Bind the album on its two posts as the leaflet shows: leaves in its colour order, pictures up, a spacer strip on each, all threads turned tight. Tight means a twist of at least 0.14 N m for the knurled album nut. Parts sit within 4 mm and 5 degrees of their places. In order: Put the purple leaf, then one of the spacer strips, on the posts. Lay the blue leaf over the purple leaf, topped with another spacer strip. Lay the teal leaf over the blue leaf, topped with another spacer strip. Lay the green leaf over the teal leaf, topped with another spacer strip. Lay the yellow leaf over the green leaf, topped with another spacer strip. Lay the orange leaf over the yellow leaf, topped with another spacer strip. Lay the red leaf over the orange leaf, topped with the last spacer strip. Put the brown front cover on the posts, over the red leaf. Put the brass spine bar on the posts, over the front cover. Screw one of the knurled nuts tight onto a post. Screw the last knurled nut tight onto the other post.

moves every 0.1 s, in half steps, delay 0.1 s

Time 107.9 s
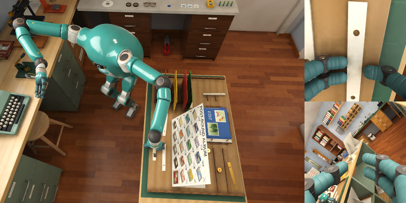C562 R342732387530500405433571479020t500481645i512518647m488518647e286710503 L505799328500600500400500500020t500519629i512482630m488482630e516722399

Lm500500501
Lt500495501i500503501m500503501
Li500504501m500504501
hold
L500506500t500501500i500502500m500505500
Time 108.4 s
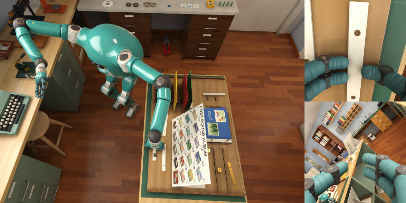C562 R342732387530500405433571479020t500481645i512518647m488518647e286710503 L505799328500600500400500500015t500516630i512484631m488484631e516722399

Lt500500499i500501499m500501499
Lt500498498i500502499m500502499
hold
Lt500497499
hold
L500498500
L499490499
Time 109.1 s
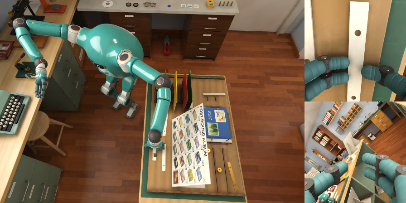C562 R342732387530500405433571479020t500481645i512518647m488518647e286710503 L505799328500600500400500500015t500516629i512485630m488485630e516722399

L499482499
L500476500
L500470500
L500466500
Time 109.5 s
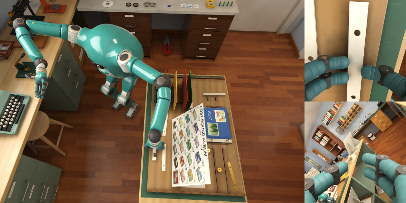C562 R342732387530500405433571479020t500481645i512518647m488518647e286710503 L505795328500600500400500500014t500516629i512485630m488485630e516721400

L500478500
Li500503499m500503499
L500500500
hold
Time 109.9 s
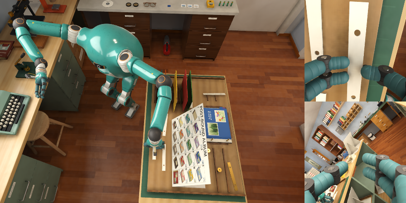C562 R342732387530500405433571479020t500481645i512518647m488518647e286710503 L505791328500600500400500500014t500516629i512485630m488485630e517721400

L500498500
L499490501
L499482501
L493472504
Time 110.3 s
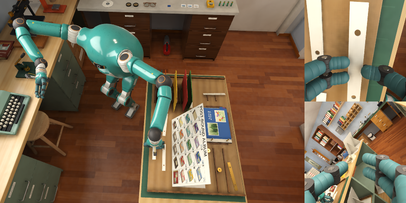C562 R342732387530500405433571479020t500481645i512518647m488518647e286710503 L504790328500600500400500500014t500516629i512485631m488485631e517721401

L486466506
L476466511
L465468517
L456468524
